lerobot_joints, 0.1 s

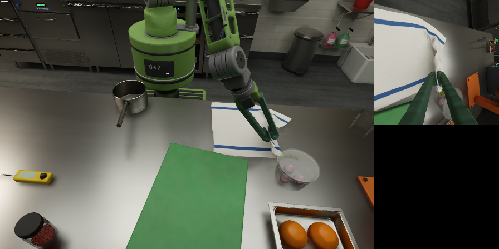R joints -27 49 93 59 38 -21, 605 458 71, -2 58 -82, 1 82 58, 2. Torso joints 98. Camera 1120 204 611, -70 -4 -71, -8 100 2
{"j1.pos": -26.9, "j2.pos": 48.5, "j3.pos": 93.4, "j4.pos": 59.3, "j5.pos": 37.6, "j6.pos": -21.3, "grip.pos": 1, "t1.pos": 97.8}

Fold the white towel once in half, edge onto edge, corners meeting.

{"j1.pos": -22.9, "j2.pos": 47.4, "j3.pos": 96.5, "j4.pos": 59.0, "j5.pos": 38.9, "j6.pos": -25.6, "grip.pos": 0, "t1.pos": 97.9}
